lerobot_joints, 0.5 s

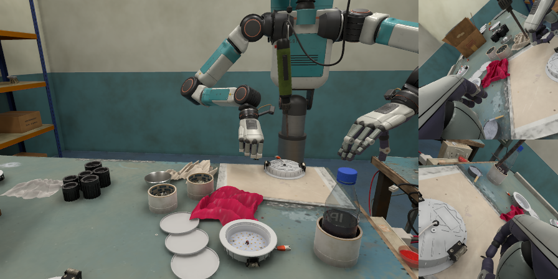R joints -3 47 -31 130 11 -68 44, 363 -181 824, 0 0 -100, 99 14 0, 0, tips 18 39 104, 20 53 102, 7 34 82, -8 30 73, -18 31 66. L joints 72 44 -89 91 102 -39 -39, 534 70 916, 4 -13 -99, -30 94 -14, 93, tips 15 10 122, 21 -103 119, 4 -105 123, -13 -106 119, -28 -102 98. Torso joints 461. Camera 1183 -224 1148, -95 -12 -30, -13 99 -1
{"right_j1.pos": -2.8, "right_j2.pos": 46.6, "right_j3.pos": -31.2, "right_j4.pos": 130.1, "right_j5.pos": 10.6, "right_j6.pos": -67.8, "right_j7.pos": 43.5, "right_grip.pos": 0, "right_thumb_x.pos": 17.7, "right_thumb_y.pos": 39.0, "right_thumb_z.pos": 103.8, "right_index_x.pos": 20.2, "right_index_y.pos": 53.0, "right_index_z.pos": 102.1, "right_middle_x.pos": 6.6, "right_middle_y.pos": 34.4, "right_middle_z.pos": 81.6, "right_ring_x.pos": -8.1, "right_ring_y.pos": 29.9, "right_ring_z.pos": 73.4, "right_little_x.pos": -17.6, "right_little_y.pos": 31.3, "right_little_z.pos": 65.8, "left_j1.pos": 71.8, "left_j2.pos": 43.7, "left_j3.pos": -88.5, "left_j4.pos": 91.2, "left_j5.pos": 101.7, "left_j6.pos": -38.6, "left_j7.pos": -38.7, "left_grip.pos": 100, "left_thumb_x.pos": 15.0, "left_thumb_y.pos": 9.7, "left_thumb_z.pos": 122.0, "left_index_x.pos": 21.2, "left_index_y.pos": -103.4, "left_index_z.pos": 119.0, "left_middle_x.pos": 4.0, "left_middle_y.pos": -105.0, "left_middle_z.pos": 122.9, "left_ring_x.pos": -12.5, "left_ring_y.pos": -105.6, "left_ring_z.pos": 119.4, "left_little_x.pos": -28.3, "left_little_y.pos": -101.5, "left_little_z.pos": 98.4, "t1.pos": 460.6}

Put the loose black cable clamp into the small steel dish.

{"right_j1.pos": -5.8, "right_j2.pos": 62.4, "right_j3.pos": -19.7, "right_j4.pos": 126.5, "right_j5.pos": 27.4, "right_j6.pos": -56.7, "right_j7.pos": 42.1, "right_grip.pos": 0, "right_thumb_x.pos": 17.7, "right_thumb_y.pos": 40.8, "right_thumb_z.pos": 102.7, "right_index_x.pos": 20.5, "right_index_y.pos": 52.3, "right_index_z.pos": 102.1, "right_middle_x.pos": 6.6, "right_middle_y.pos": 34.7, "right_middle_z.pos": 82.4, "right_ring_x.pos": -8.4, "right_ring_y.pos": 29.8, "right_ring_z.pos": 73.0, "right_little_x.pos": -17.1, "right_little_y.pos": 31.9, "right_little_z.pos": 66.4, "left_j1.pos": 71.8, "left_j2.pos": 43.7, "left_j3.pos": -88.5, "left_j4.pos": 91.1, "left_j5.pos": 101.7, "left_j6.pos": -38.6, "left_j7.pos": -38.8, "left_grip.pos": 100, "left_thumb_x.pos": 15.0, "left_thumb_y.pos": 9.7, "left_thumb_z.pos": 122.0, "left_index_x.pos": 21.2, "left_index_y.pos": -103.4, "left_index_z.pos": 119.0, "left_middle_x.pos": 4.0, "left_middle_y.pos": -105.0, "left_middle_z.pos": 122.9, "left_ring_x.pos": -12.5, "left_ring_y.pos": -105.6, "left_ring_z.pos": 119.4, "left_little_x.pos": -28.3, "left_little_y.pos": -101.5, "left_little_z.pos": 98.4, "t1.pos": 460.9}
